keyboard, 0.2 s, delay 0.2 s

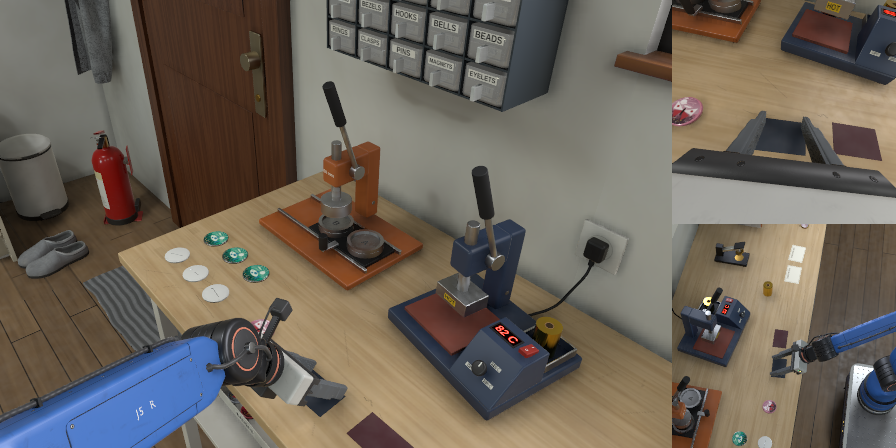R -19 761 649, 49 73 47, 70 0 -72, 66. Camera 779, 0 56 83, 100 0 0

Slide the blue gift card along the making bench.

> a24 s22 e2
